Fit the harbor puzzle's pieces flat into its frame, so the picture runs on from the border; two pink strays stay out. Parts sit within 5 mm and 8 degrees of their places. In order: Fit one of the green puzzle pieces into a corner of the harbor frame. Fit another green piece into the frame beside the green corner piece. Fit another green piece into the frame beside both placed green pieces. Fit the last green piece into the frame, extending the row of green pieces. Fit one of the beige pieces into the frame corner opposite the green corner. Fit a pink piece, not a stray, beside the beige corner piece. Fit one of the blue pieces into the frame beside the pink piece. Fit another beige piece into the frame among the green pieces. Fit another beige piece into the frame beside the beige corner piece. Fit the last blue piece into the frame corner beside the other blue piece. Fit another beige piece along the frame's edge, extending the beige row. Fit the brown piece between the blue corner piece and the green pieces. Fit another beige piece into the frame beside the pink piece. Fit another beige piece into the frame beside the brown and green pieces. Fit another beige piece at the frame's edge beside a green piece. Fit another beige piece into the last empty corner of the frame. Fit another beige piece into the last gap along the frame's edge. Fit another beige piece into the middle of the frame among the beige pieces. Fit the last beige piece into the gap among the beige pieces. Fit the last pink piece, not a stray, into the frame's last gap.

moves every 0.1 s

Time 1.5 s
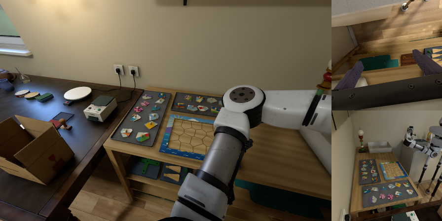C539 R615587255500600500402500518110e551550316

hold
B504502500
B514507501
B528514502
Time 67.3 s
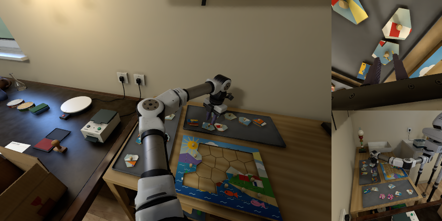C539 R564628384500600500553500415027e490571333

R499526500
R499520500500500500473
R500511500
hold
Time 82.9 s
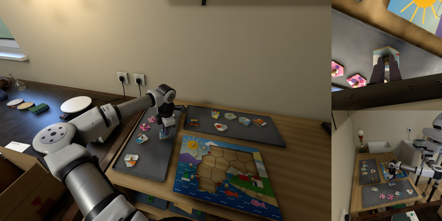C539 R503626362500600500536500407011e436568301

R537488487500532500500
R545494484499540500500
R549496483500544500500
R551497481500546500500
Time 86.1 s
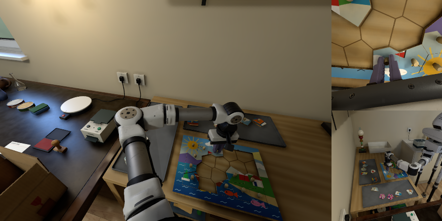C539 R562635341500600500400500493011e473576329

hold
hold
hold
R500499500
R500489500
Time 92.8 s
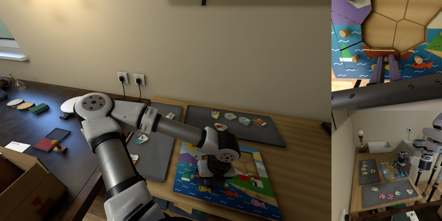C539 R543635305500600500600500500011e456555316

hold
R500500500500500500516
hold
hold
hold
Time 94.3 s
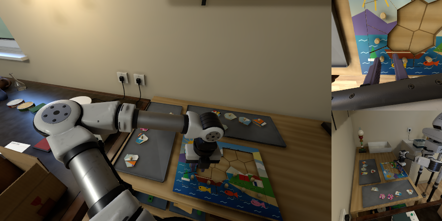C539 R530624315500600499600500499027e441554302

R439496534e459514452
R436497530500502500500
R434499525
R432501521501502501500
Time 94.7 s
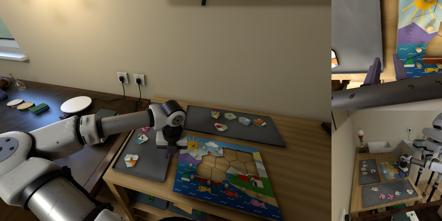C539 R505623327501600499600499496027e426560282

R431503515
R430504510500502501500
R434505505
R443505502
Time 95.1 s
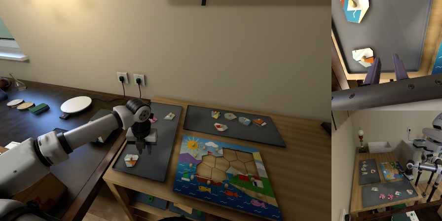C539 R477624332501600499600499494027e418564263

R457505500500501501500
R471506500
R483505500
hold
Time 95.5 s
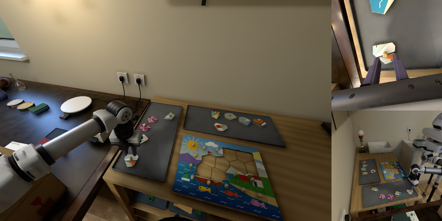C539 R463626332500600499600500493027e416566255

hold
hold
hold
hold
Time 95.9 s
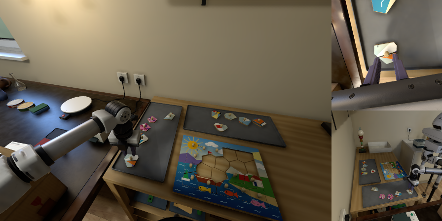C539 R463626332500600499600500493027e416566254

R500511500
R500521499e498514500
R500525499
R500520499501500500473
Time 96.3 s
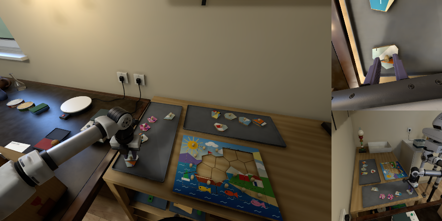C539 R463634331500600499600500493027e416570255

R500512499
hold
hold
hold
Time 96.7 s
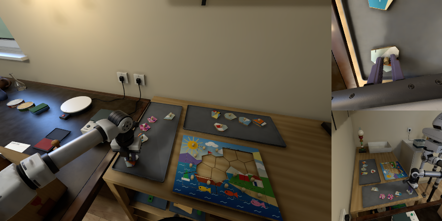C539 R463636331500600500600500493012e416571254

hold
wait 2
R500498500
R500490500
R501480500500501500500
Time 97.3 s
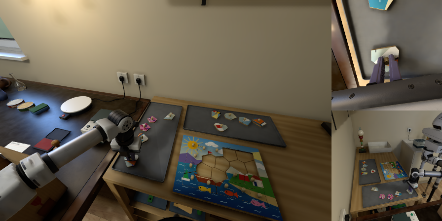C539 R463634331500600500600500493011e416570254

R508472500500505500500
R519471500500511500500
R534479500499520500500
R545489499499527500500
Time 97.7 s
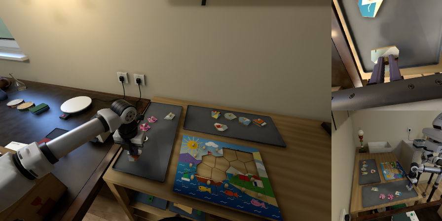C539 R470624331500600500598500479011e417565258

R554495499499532499500
R559496499500535499500
R562496499500537500500
R562497498500537500500
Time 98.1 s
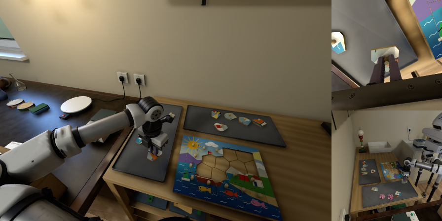C539 R493622331500600500577500436011e422564275

R562498498500537499500e525504554
R562500499500537499500
R562502499500537499500
R562503499500537500500
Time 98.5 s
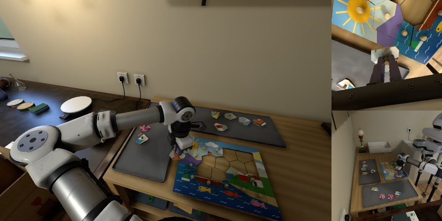C539 R518622330500600500535500406011e434565298

R562504499500537500500
R561504499500536500500
R554505499500532499500
R545506499500526499500
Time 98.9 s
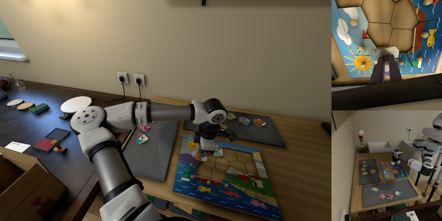C539 R542624330499600500486499401011e453566317

R531513499500519499500
R520519500500512500500
R509516500500506500500
hold
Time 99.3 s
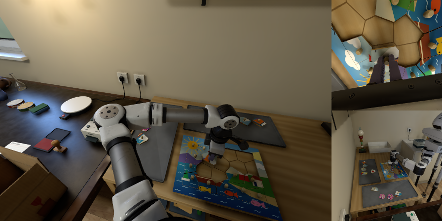C539 R552630329499600499466499406011e462569323

R500501500
hold
hold
R500507500
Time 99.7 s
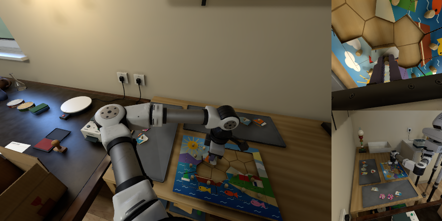C539 R552630330500600500466499406011e462569323

R499514500501499500500
R499514501
R499508502
R500503502
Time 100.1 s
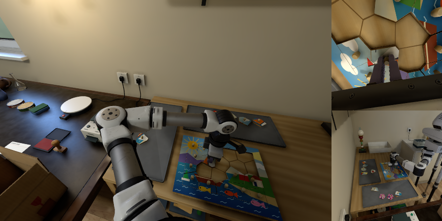C539 R551635330500600500467500406011e461571323

R500501501
hold
hold
R500500500500500500516
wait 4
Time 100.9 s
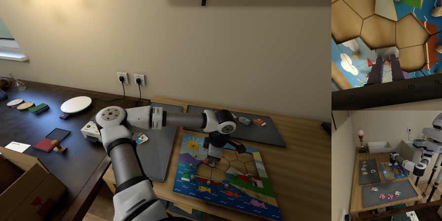C539 R551635330500600500467500406025e461572323

hold
R500494500
R500484500e498496499
R495477502
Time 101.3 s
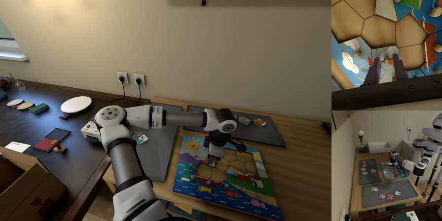C539 R551632330500600500467500406027e461570323

R486477506
R472482511
R458488517500501500500
R447493521
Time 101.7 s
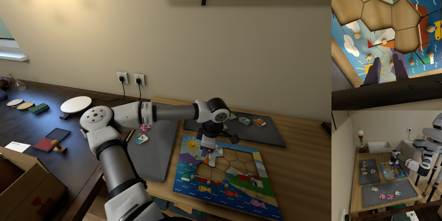C539 R541624334500600500467500406027e452568317

R440495524500501500500
R436497525
R434498526500501501500
R435499527
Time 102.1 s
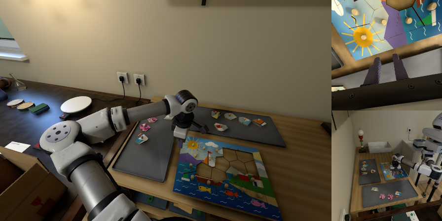C539 R516623344500600500465500406027e436569302

R435500527500501500500
R435502526500501500500
R435504526500502500500e483508474
R439506524e489509482
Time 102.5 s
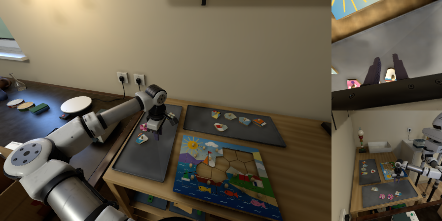C539 R490623355501600500464500407027e427572289

R447506521500501501500
R460505516
R473505511
R485504507
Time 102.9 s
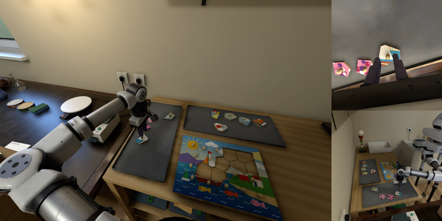C539 R473626362500600500463500407027e425574285

R494503503
hold
hold
hold
